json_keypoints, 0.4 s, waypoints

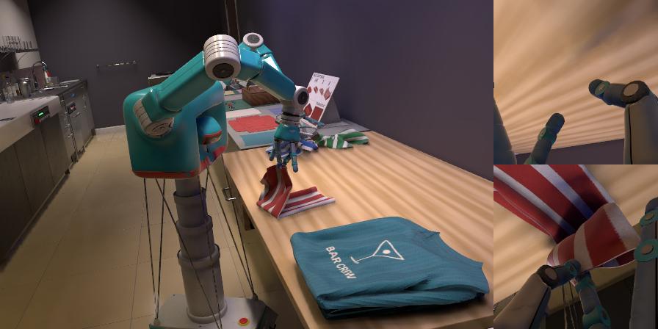R 419 -176 945, -23 -16 -96, -74 -61 28, 0, tips 0 -3 124, 83 0 119, 0 7 128, -76 0 122. L 412 326 906, 37 -20 -91, -39 86 -35, 39, tips 0 26 123, 96 0 108, 0 -26 123, -96 0 108. Base. Camera 706 -1495 1357, -28 92 -29, 96 26 -11
{"right": {"points": [445.7, -156.7, 1060.1, 426.1, -170.1, 942.0, 411.2, -182.2, 947.6], "thumb": [0.0, -2.7, 124.1], "index": [83.2, 0.0, 118.7], "middle": [0.0, 7.3, 128.2], "ring": [-75.7, 0.0, 121.5]}, "left": {"points": [367.3, 349.6, 1015.1, 400.7, 351.2, 896.1, 423.6, 300.7, 916.5], "thumb": [0.0, 26.3, 123.4], "index": [96.3, 0.0, 108.1], "middle": [0.0, -26.2, 123.3], "ring": [-96.4, 0.0, 108.4]}, "base": [0.0, 0.0, 0.000]}

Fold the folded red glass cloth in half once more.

{"right": {"points": [434.0, -180.7, 1060.6, 413.9, -193.1, 942.5, 398.3, -204.4, 948.0], "thumb": [0.0, 29.3, 95.3], "index": [84.9, 0.0, 117.5], "middle": [0.0, -44.2, 79.0]}, "left": {"points": [364.1, 355.7, 1015.1, 397.4, 357.7, 896.1, 420.8, 307.3, 916.6], "thumb": [0.0, 25.7, 123.3], "index": [96.4, 0.0, 108.0], "middle": [0.0, -26.0, 123.2], "ring": [-96.6, 0.0, 108.5]}, "base": [2.0, -3.5, 0.066]}
